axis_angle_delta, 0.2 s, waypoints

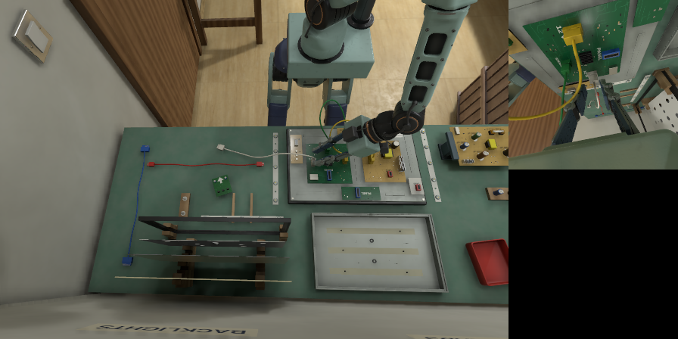R 376 2 90, 2 -60 -80, 100 7 -3, 32. Base. Camera 732 -149 880, -36 -7 -93, -4 100 -5

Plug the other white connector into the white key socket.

position: -0.9 -3.9 1.4; rotation: 0.12 0.74 0.66 7.6
base: 0.0 0.0 0.0
